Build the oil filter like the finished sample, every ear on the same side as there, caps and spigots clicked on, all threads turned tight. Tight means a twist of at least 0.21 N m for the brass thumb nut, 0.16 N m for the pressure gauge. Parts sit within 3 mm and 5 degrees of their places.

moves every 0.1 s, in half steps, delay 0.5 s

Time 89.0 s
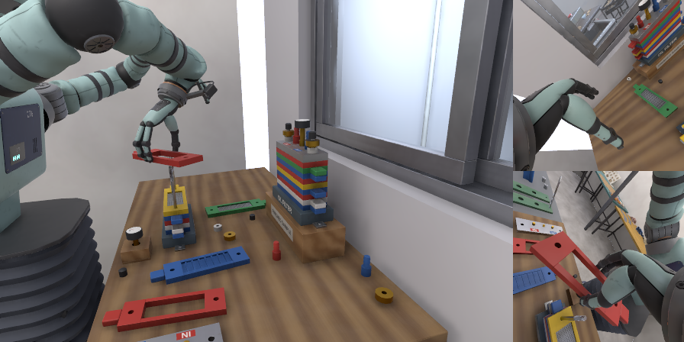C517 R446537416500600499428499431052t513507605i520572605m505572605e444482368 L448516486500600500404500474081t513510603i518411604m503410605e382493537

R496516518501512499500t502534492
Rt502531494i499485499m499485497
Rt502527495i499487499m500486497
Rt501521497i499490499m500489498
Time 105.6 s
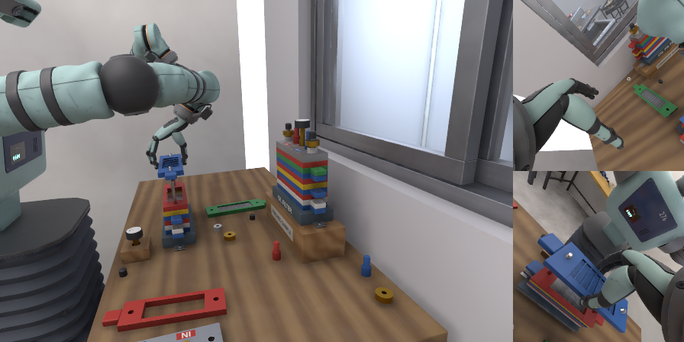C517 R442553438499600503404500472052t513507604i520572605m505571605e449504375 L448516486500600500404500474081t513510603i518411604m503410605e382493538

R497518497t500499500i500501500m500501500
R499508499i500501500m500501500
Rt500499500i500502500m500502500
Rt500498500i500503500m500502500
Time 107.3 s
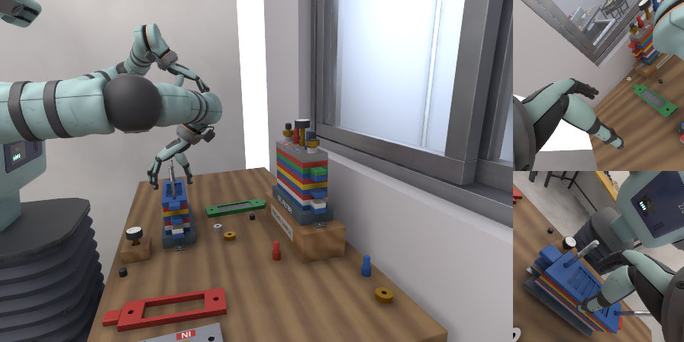C517 R444559432499600504404500472070t513498604i520581605m506581605e450505368 L448516487500600500404500474081t513510603i518411604m503410605e382493538

R523452424
R517462441
R511474460
R506486480
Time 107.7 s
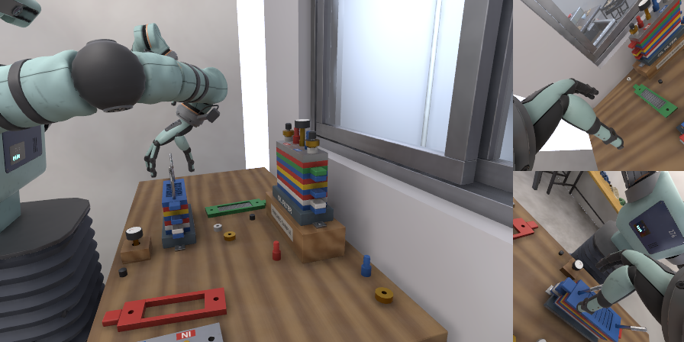C517 R450547414499600502404500473070t513498604i520581605m506581605e448495353 L448516486500600500404500474081t513510603i518411604m503410605e382493538

hold
hold
hold
hold
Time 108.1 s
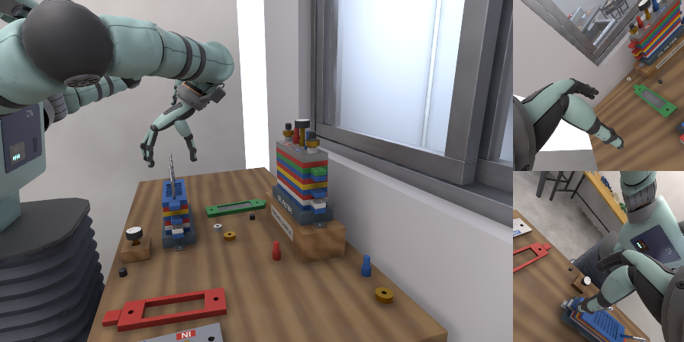C517 R455538400500600501404500473070t513498604i520581605m506581605e444488344 L448516486500600500404500474081t513510603i518411604m503410605e382493538

hold
L499496499
L506494497497498497500
L518490493493496490500e506502497
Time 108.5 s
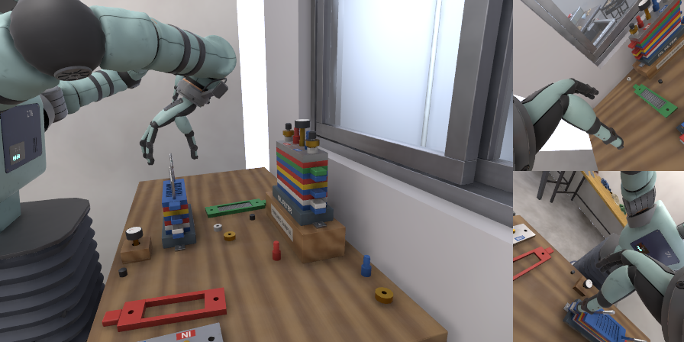C517 R456537398500600501404500473070t513498604i520581605m506581605e444488343 L448516486500600500404500474081t513510603i518411604m503410605e382493537

L531486489487496484500e507502496
L542480486483494477500e508502494
L557472483480494472500e510506496
L566460482477496463500e511506494
L575450479476498456500e511506494
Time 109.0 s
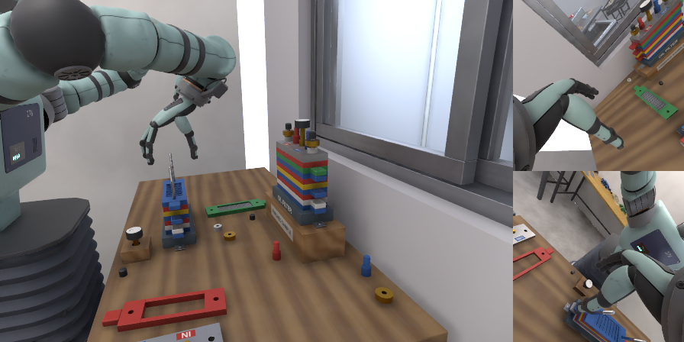C517 R456537398500600500404500473070t513498604i520581605m506581605e444487343 L451515486503600497404502472081t513510603i518411604m503410605e383493537

L581438479476502450500e514504492
L582424477476508445500e514498489
L576416475480514441500e517504489
L565410469486522438500e518504487
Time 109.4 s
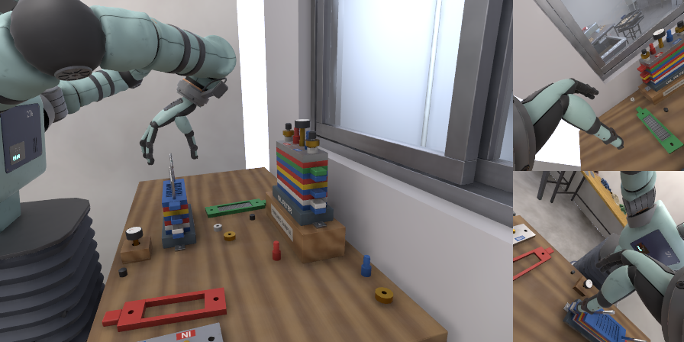C517 R456537398500600501404500473070t513498604i520581605m506581605e444488343 L464509482523596483407517467081t513510603i518411604m503410605e384493536

L552412462493530436500e517506489
L537414455501538436500e521504484
L518430445510544442500e521506484
L500454438520550449500e518502484
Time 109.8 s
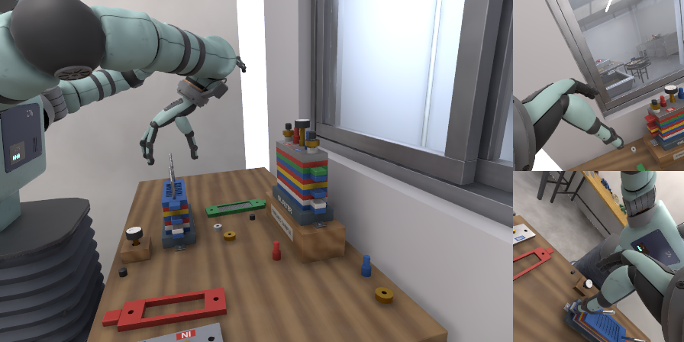C517 R456537398500600501404500473070t513498604i520581605m506581605e444487343 L483493477556576466418546467081t513510603i518411604m503410605e387492534

L486480435531554458500e520502483
L483508435541556467500e528502475
L486536443548554477500e531502469
L486562455555550490500e531498466
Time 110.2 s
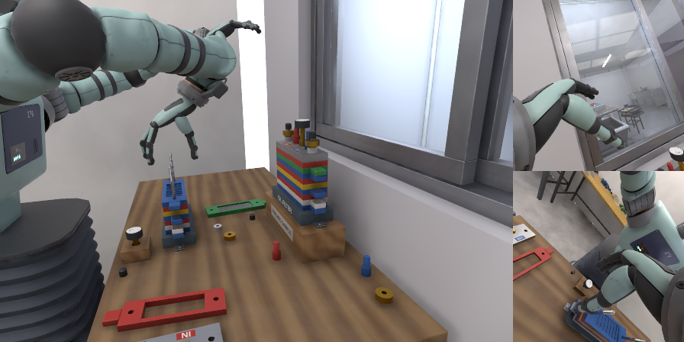C517 R456537398500600500404500473070t513498604i520581605m506581605e444488343 L493475466571547448439578487081t513510603i518411604m503410605e391492531

L484580470561546501500e528498466
L483594492562538511500e528498466
L483598511561530521500e524496467
L483586528559522525500e521490467
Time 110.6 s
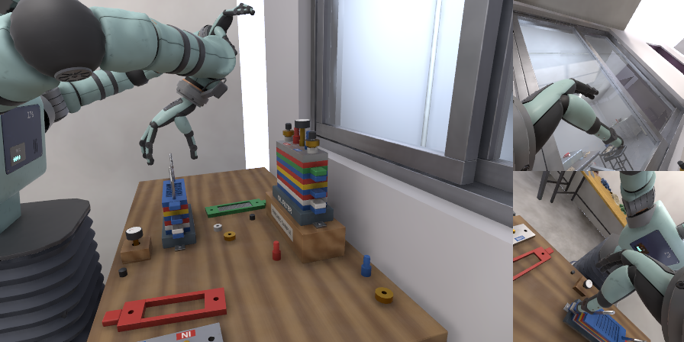C517 R456537398500600500404500473070t513498604i520581605m506581605e444488343 L490477453559548435464588532081t513510603i518411604m503410605e396491526

L483580540555516527500e520492469
L483566545549508530500e518496470
L483554548544502530500e516496473
L483540545538500527500e516496473
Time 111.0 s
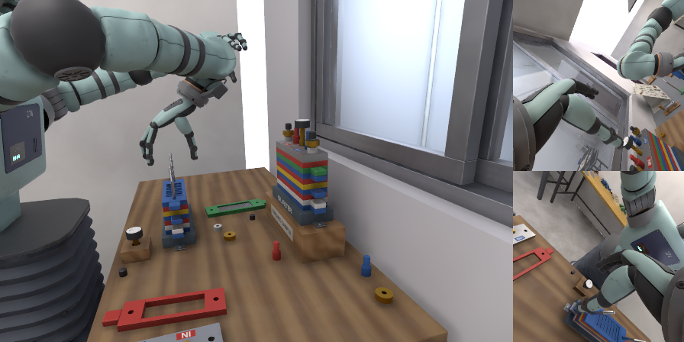C517 R456537398500600501404500473070t513498604i520581605m506581605e444487343 L486498451536578449475561575081t513510603i518411604m503410605e401490520

L483528540531498523500e514498477
L487518530523496517500e514498480
L490508521517496511500e510500484
L492502511510498507500e507498487
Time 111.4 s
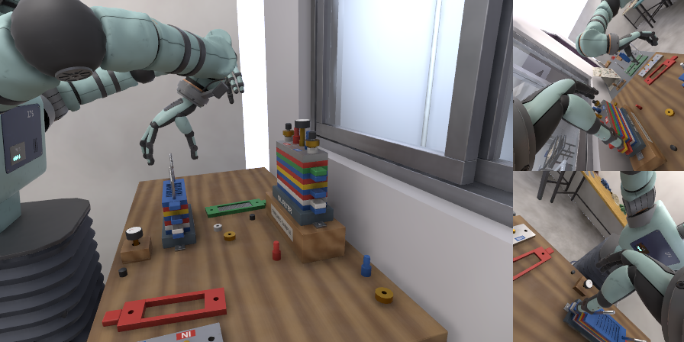C517 R456537398500600501404500473070t513498604i520581605m506581605e444487343 L483514461514597480472523593081t513510603i518411604m503410605e404488515

hold
hold
hold
hold
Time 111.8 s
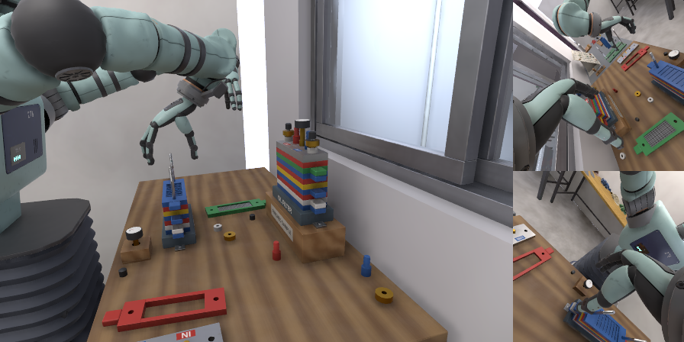C517 R456537398500600501404500473070t513498604i520581605m506581605e444488343 L480520469501600499468502595081t513510603i518411604m503410605e406488512

L496498499
hold
hold
Li501500500m501500500
Li502500500
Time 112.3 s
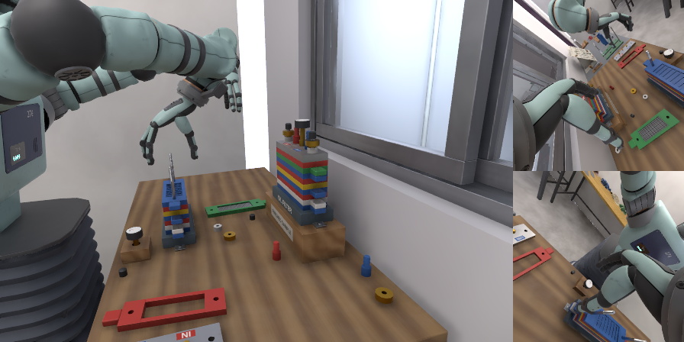C517 R456537398500600501404500473070t513498604i520581605m506581605e444488343 L480520469500600500468500595081t513510603i518411604m503410605e406487512

Lm502500500
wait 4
L497522500t500497501i500506501m500503500
L497550500t500496501i500508501m500505500
L497578500t500496501m500505500
L496600501t500495500m500505500
L496614501t500494501i500502500m500502500
L497616500t500481502i500509501m500509500
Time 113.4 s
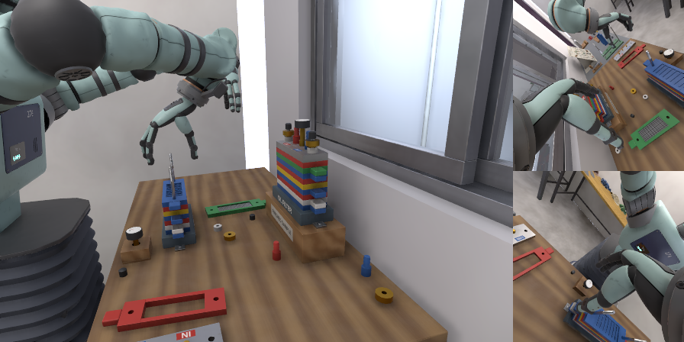C517 R456537398500600501404500473070t513498604i520581605m506581605e444487343 L480520469500600500468500595081t513510603i520411604m506411605e406488512

L496616499t500496500i500502500m500502500
L496614499t500503499i500497500
L497612500
L497606500
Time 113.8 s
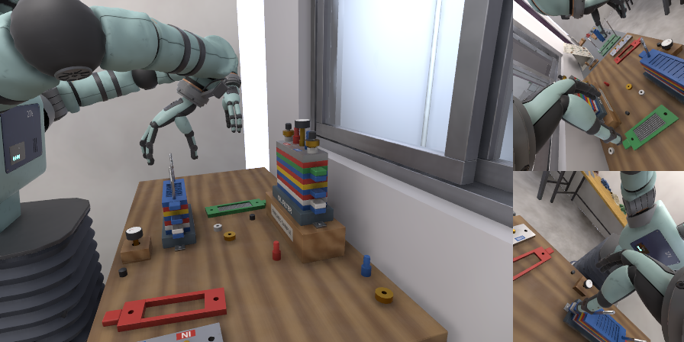C517 R456537398500600501404500473070t513498604i520581605m506581605e444488343 L480540470500600500468500595074t513504605i520419605m505417605e406499516

L497584500
L497556500
L496526499
L496506499
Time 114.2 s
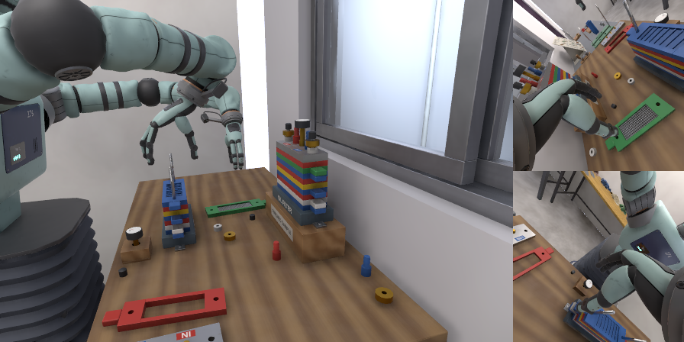C517 R456537398500600501404500473070t513498604i520581605m506581605e444488343 L480566470499600500468500595066t513499605i520421606m505420605e407513516

hold
L497496500
hold
hold
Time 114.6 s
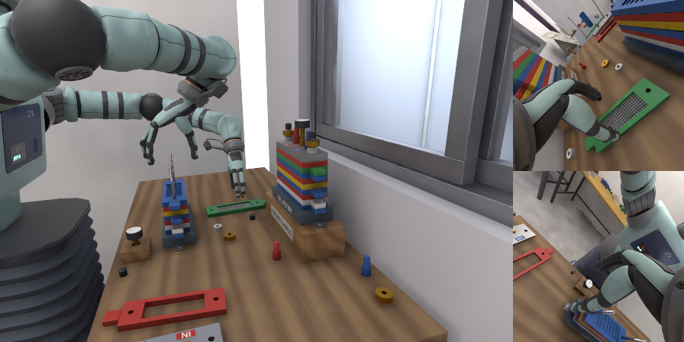C517 R456537398500600501404500473070t513498604i520581605m506581605e444488343 L480583470499600500468500595070t513502605i520419606m506419605e408521514

hold
hold
L496494499
L494492500
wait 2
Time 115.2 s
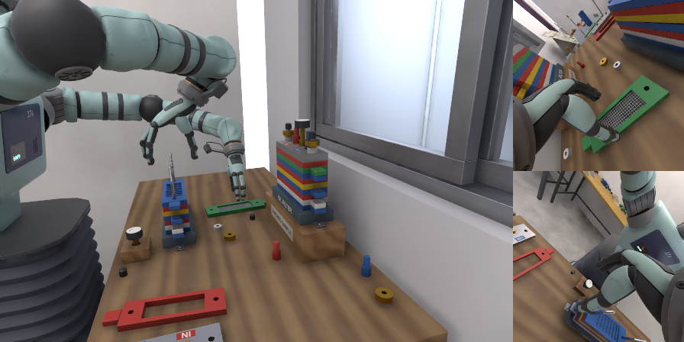C517 R456537398500600501404500473070t513498604i520581605m506581605e444488343 L480584470500600500468500595070t513502605i520419606m506419605e408521514

L497512500
L497528500
L497532500
L497532497
L497528497
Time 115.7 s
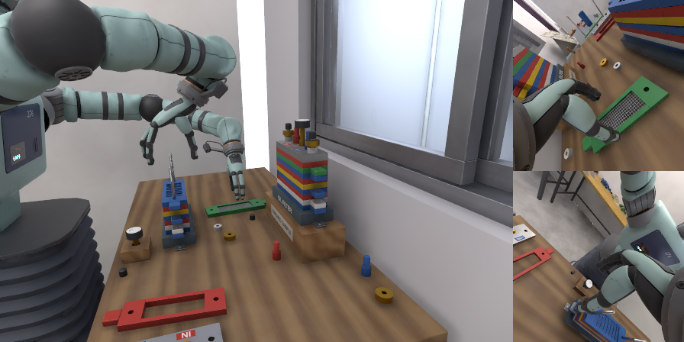C517 R456537398500600501404500473070t513498604i520581605m506581605e444488343 L479583470500600500468500595070t513502605i520419606m506419605e408521515

L497522500
L496512501
L496502499
hold
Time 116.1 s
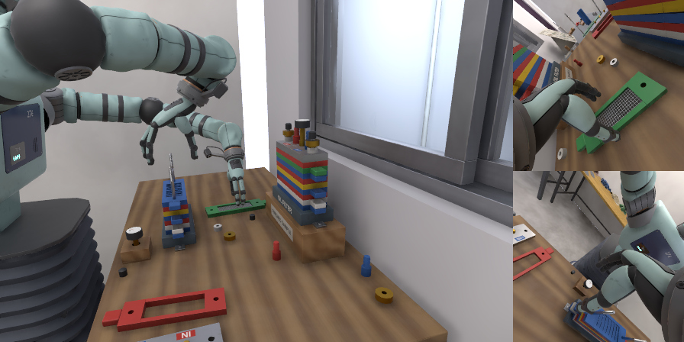C517 R456537398500600501404500473070t513498604i520581605m506581605e444488343 L480589470499600500468500595070t513502605i520419606m506419605e408525513

L497496500
hold
hold
L497498500t500497500i500501500m500503500
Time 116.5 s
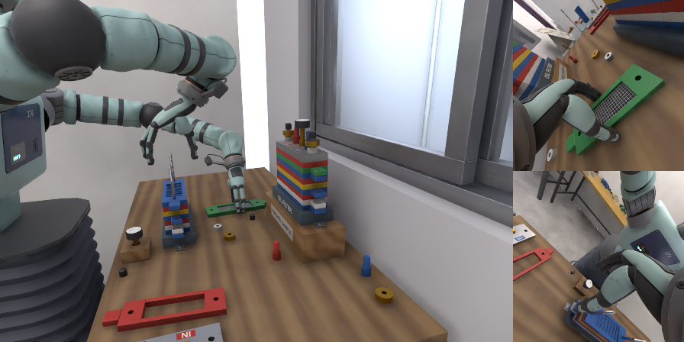C517 R456537398500600501404500473070t513498604i520581605m506581605e444488343 L479594470500600500468500595070t513502605i520419606m506419605e408528512

Lt500492500i500507500m500508500
Lt500495500i500505500m500503500
Lt500486500i500506500m500507499
Lt500499500i500500499m500502500
Li500503500
Lt501482498i500509500m500510499
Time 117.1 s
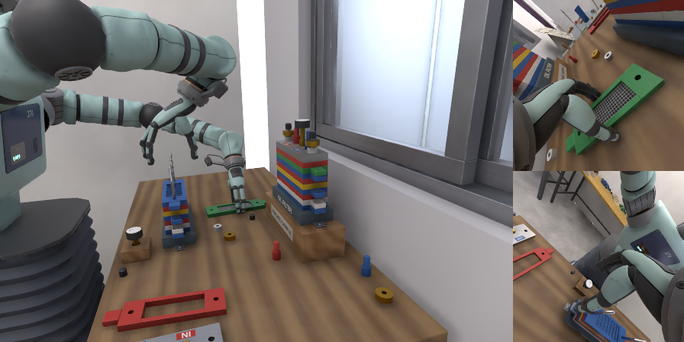C517 R456537398500600501404500473070t513498604i520581605m506581605e444488343 L480594470500600500468500595067t513500605i520420606m505421605e408528512

Lt503459489i499519499m499520496
L497494500t505447478i498526496m499526492
L496488499t504453483i498524497m499524494
L496470499500502500500t504458486i499523497
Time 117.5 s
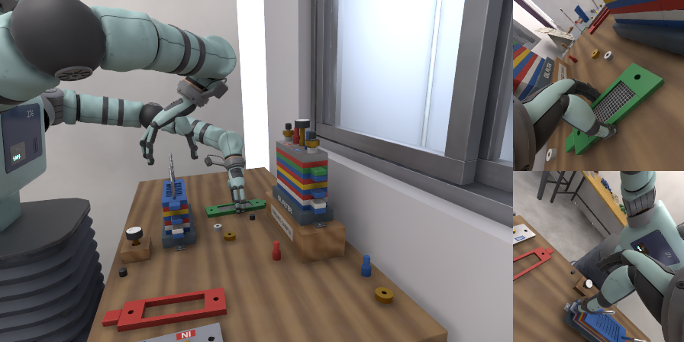C517 R456537398500600501404500473070t513498604i520581605m506581605e444488343 L480594470500600500468500595057t513495605i520425605m505425605e408528512

L494450497500504500500t503465490i499519498m500520496
L490422493499510499500t501473494i499514499m500516497
L483398489499516499500t500481497i500510500m500511499
L477388483500524500500t500487499i500507500m500508499
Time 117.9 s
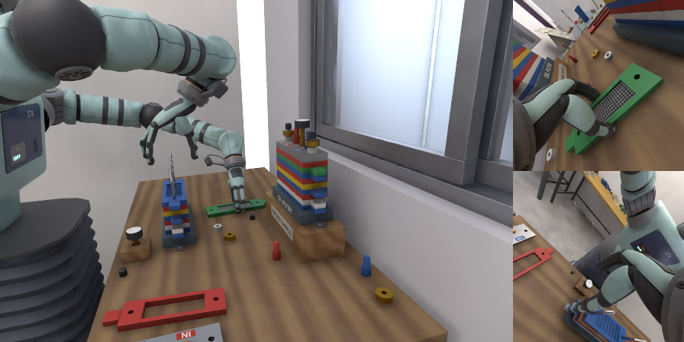C517 R456537398500600501404500473070t513498604i520581605m506581605e444488343 L480593470500600500468500595051t513491605i519427605m505427605e408527512

L473386479500530500500t500490499i500505500m500507499
L472386477500532500500t500492500i500504500m500506500
L470386476501534501500t500492500i500503500m500505500
L465388473501540501500t500486499i500506500m500507499
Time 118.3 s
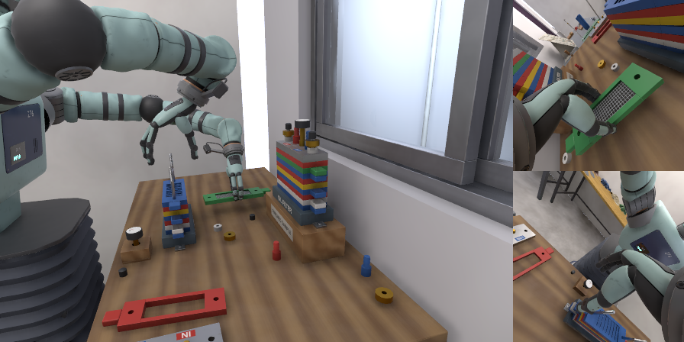C517 R456537398500600501404500473070t513498604i520581605m506581605e444488343 L478578468500600500475500597052t513492605i520427605m505427605e407518516

L459398467499546501500t501476496i499511499m500512498
L452424460499556501500t503463491i499517498m499518496
L446454455500566500500t503461489i498519498m499520495
L442480453500568500500t503465491i499517498m499518496
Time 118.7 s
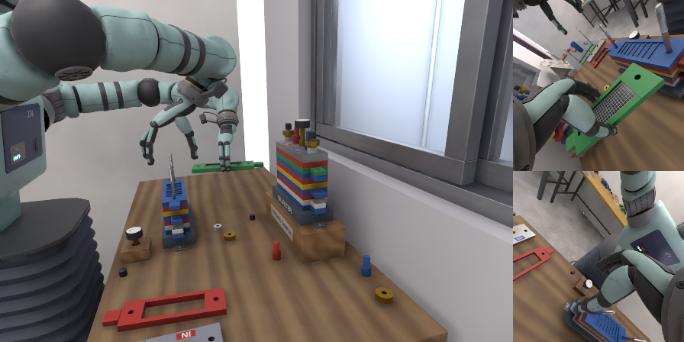C517 R456537398500600500404500473070t513498604i520581605m506581605e444488343 L473554464501600500498500600054t513494605i520427605m505427606e408504515

L441494452500570503500t502471494i499514499m500515497
L441500452500570503500t501478497i499510500m500512498
L441502452500570500500t501484498i499507500m500509499
L442504453500568500500t501488499i500506500m500507499
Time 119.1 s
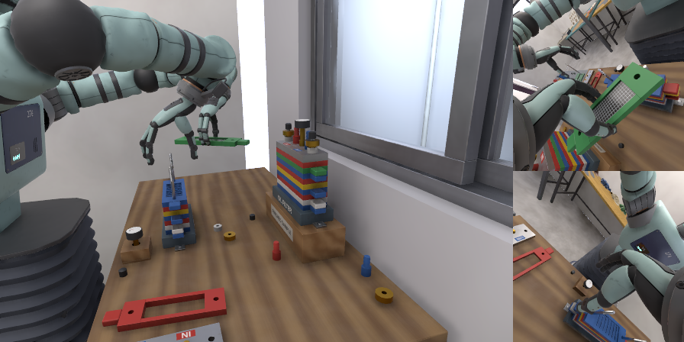C517 R456537398500600500404500473070t513498604i520581605m506581605e444488343 L463538456501600500539500592052t513492605i520427605m505427605e410495509

L446506458500562500500t500491499i500504500m500506499
L458514469500546500500t500491499m500505499
L473520482500528503500t500486499i500506500m500507499
L487514493500514503500t501477497i499511500m500512498
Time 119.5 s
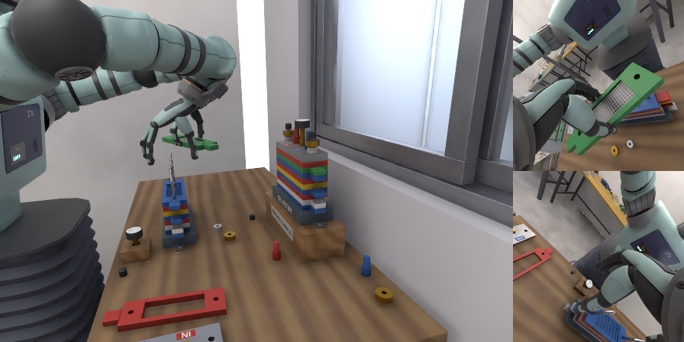C517 R456537398500600501404500473070t513498604i520581605m506581605e444488343 L451538445501600500580500560053t513492605i519427605m505427605e413491500

Lt502470494i499514499m500515497
hold
L496496501t502472495
Lt501475496i499512499m499513498
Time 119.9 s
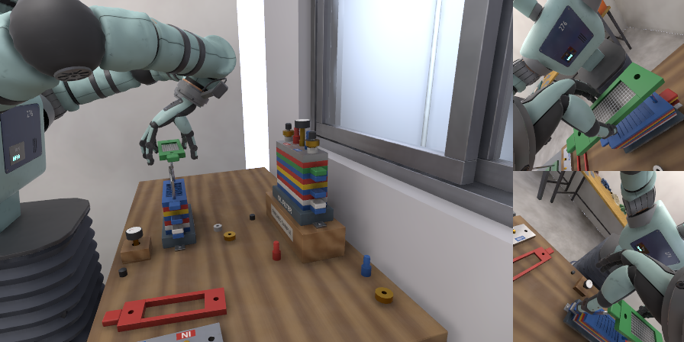C517 R456537398500600501404500473070t513498604i520581605m506581605e444488343 L442541438500600500596500528054t513493604i520427605m505427605e415490493

Lt501479497i499510499m499511498
Lt501483498i499508500m500509499
Lt500487499i500506500m500507499
Lt500489499i500505500m500506499
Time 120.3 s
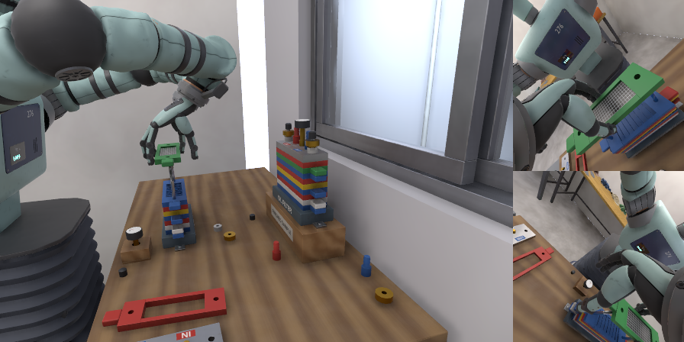C517 R456537398500600501404500473070t513498604i520581605m506581605e444488343 L442542438499600500596501526052t513492605i520427605m506427605e415491492

Lt500490499i500505500
Lt501484499i499507500m500508499
Lt501476497i499511500m500512498
Lt502473496i499513500m500514498
Lt502473495i499513499
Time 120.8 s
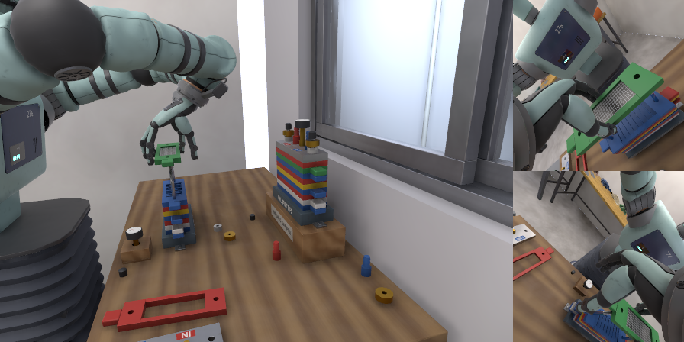C517 R456537398500600501404500473070t513498604i520581605m506581605e444488343 L442542438499600500596501526053t513493605i520427605m505427605e415491492

L496498501t501472495i499514499
Lm499515497
Lt502473495i499513499
Lt502474495i499512499m500514497
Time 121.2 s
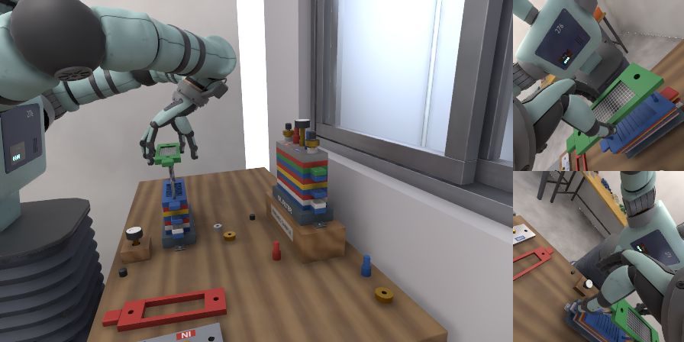C517 R456537398500600501404500473070t513498604i520581605m506581605e444488343 L442542438499600500596501526052t513492605i520427606m506427605e415491492

L497498503499500499500t502476496i500511499m500512498
L499504504t501479497i500509499m500511498
L499506504t501482498i500508500m500510499
L497506503t500484498i499507500m500508499
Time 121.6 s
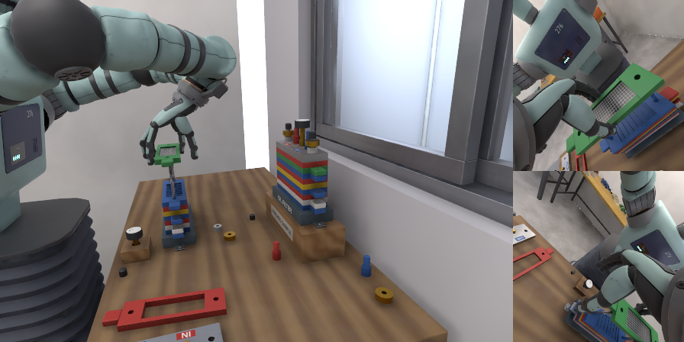C517 R456537398500600501404500473070t513498604i520581605m506581605e444488343 L442542438499600500596501526052t513492605i519427605m505427605e415491492

L496504501t500486499i499506500
L496506501t500487499m500508499
L497506500t500484499i500507500m500509499
L497506500t501477497i500511500m500512498
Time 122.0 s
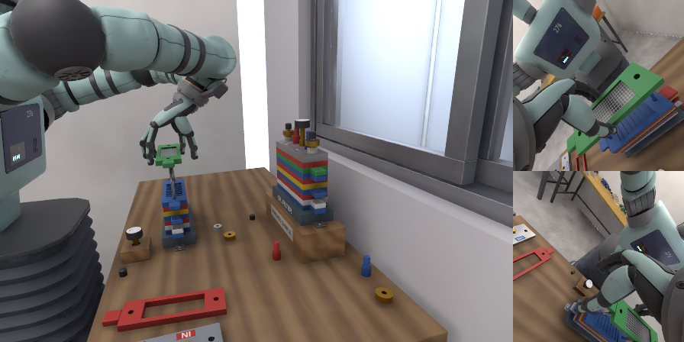C517 R456537398500600501404500473070t513498604i520581605m506581605e444488343 L442543438500600499596500526053t513492605i520427605m506427605e415492493

L496506501t502472495i499513499m499514497
L496508501t502471494i499514499m499515497
L496508501
L497506500t501473495i499513499m500514497
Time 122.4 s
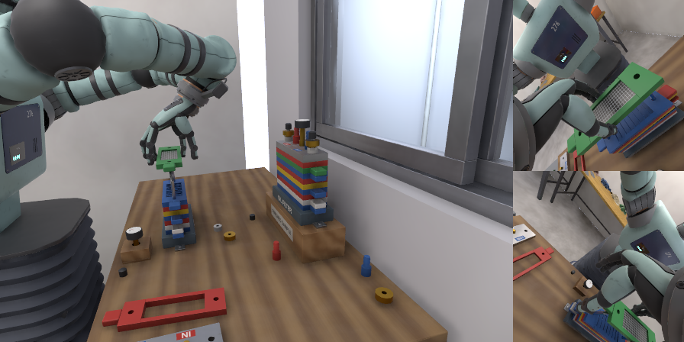C517 R456537398500600501404500473070t513498604i520581605m506581605e444488343 L442545438500600499596500526053t513493605i520427605m506427605e415493493

L497506500t501475496i499512500m500513498
Lt501479497i500509500m500511498
Lt500483498i500507500m500509499
Lt500485499m500508499
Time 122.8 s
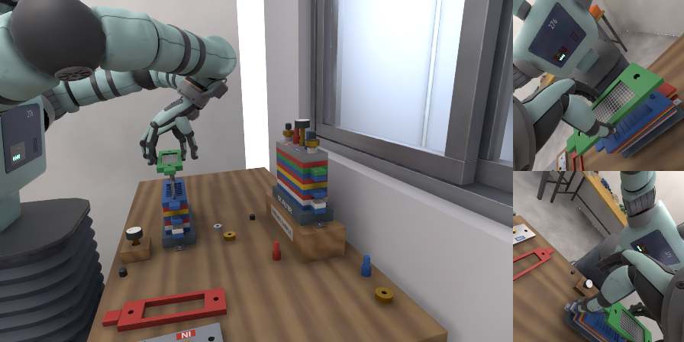C517 R456537398500600501404500473070t513498604i520581605m506581605e444488343 L442548438500600499596500526052t513492605i520427605m505427605e415494493

Lt500486499i500506500
L496500501t500484499i499507500
L496516501t501476496i499510499m500512498
L496536501t502467492i499515498m500516496
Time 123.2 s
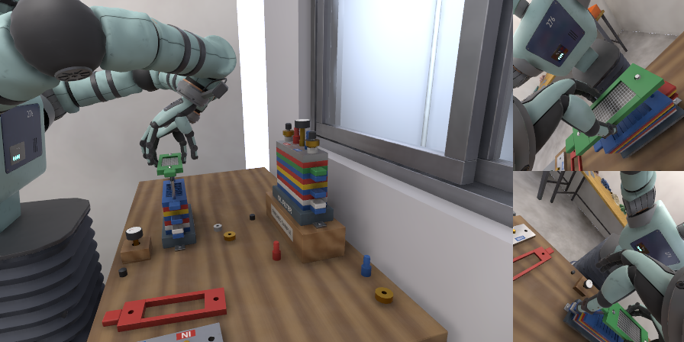C517 R456537398500600501404500473070t513498604i520581605m506581605e444488343 L442549438500600499596500526053t513492605i520427605m506427605e416495493

L496548501t503464491i499517498m499518496
L497552500t502467493i499515499m499516497
L497542500t501473495i499513500m499514498
L496528501t501482498i500508500m500509499
L496520501t500494500i500503500m500503500
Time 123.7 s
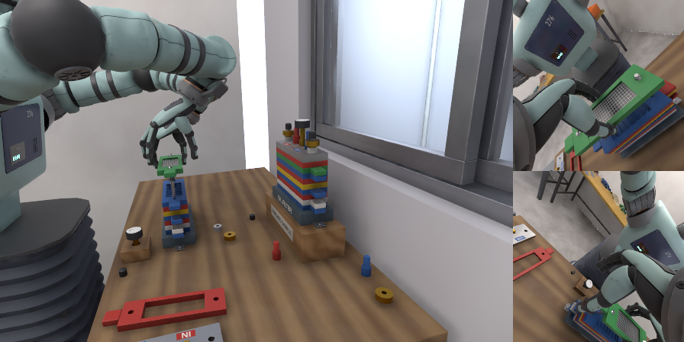C517 R456537398500600501404500473070t513498604i520581605m506581605e444488343 L442552438500600499596500526052t513492605i520427605m506427605e416497493

L496518501t500501500i500500499m500500499
Lt500501500i500499500m500499500
Lt500501500i500498500m500498500
Lt500501500i500498500m500498500
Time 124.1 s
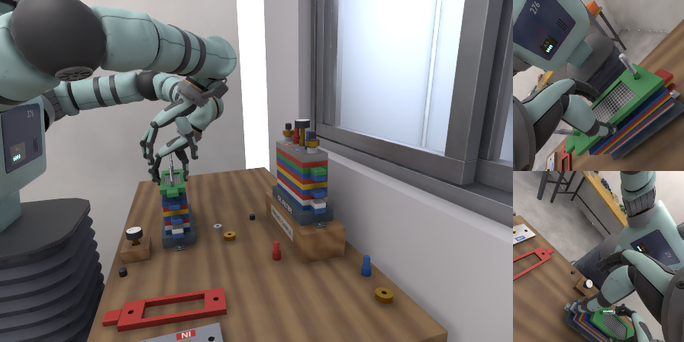C517 R456537398500600501404500473070t513498604i520581605m506581605e444488343 L442563438500600499596501526052t513492605i520427605m505427605e417503493

Lt500506500i500495500m500495500
Lt500509499i500493500m500492500
Lt500506499i500495500m500495500
R497496500500496500500 L499494501t500503500i500498500
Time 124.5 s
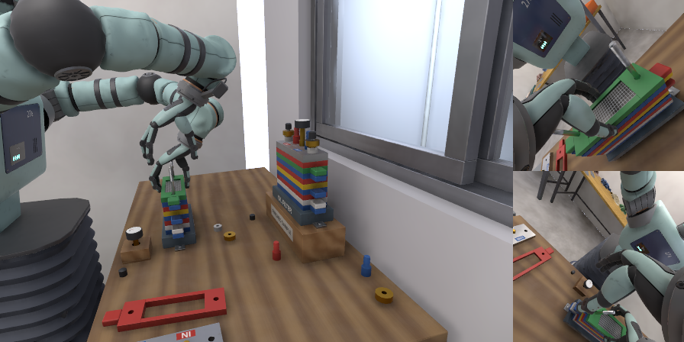C517 R456537398500600501404500473070t513498604i520581605m506581605e444488343 L442566438500600499596500526057t513495605i520425605m505425605e417505493

R497496489500486500500 L496476504500496500500
R497498475500472500500 L493456513500490500500
R497502458499452499500 L486440537500470500500t500499500
R496510448499438499500 L479432561500450500500
R497530443499432499500 L473434575500440500500
